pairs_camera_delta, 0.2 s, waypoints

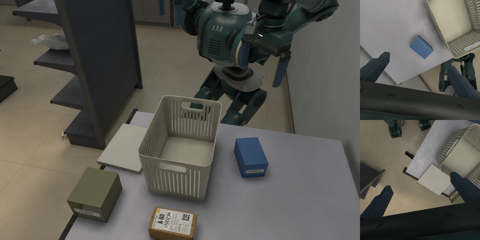R -38 -380 964, 1 75 66, 53 56 -64, 110. L 211 -128 696, 1 75 66, -55 -55 63, 110. Camera 1567, -1 -75 -66

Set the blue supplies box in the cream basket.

R: position x=+0 y=+0 z=+0 | L: position x=+22 y=+16 z=+3 rotation rx=-0.9 ry=-4.1 rz=-4.7
